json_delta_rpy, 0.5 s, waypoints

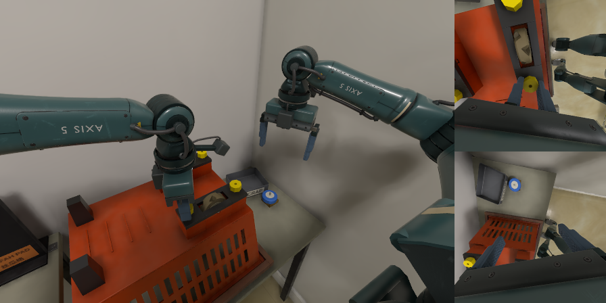R 431 -380 365, 0 0 -100, -87 -49 0, 110. L 399 -94 319, 0 0 -100, -96 29 0, 27. Base. Camera 107 -41 659, 73 -38 -57, -46 -89 0

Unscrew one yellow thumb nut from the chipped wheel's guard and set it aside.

{"right": {"position": {"x": 0.3, "y": -0.2, "z": 0.3}, "rotation": {"roll": 0.4, "pitch": 0.1, "yaw": 0.2}}, "left": {"position": {"x": 0.0, "y": 0.0, "z": 4.0}, "rotation": {"roll": 0.0, "pitch": 0.0, "yaw": 6.5}, "grip": 0.22}, "base": {"forward": -0.2, "left": -0.1, "turn_left": 0.0}}
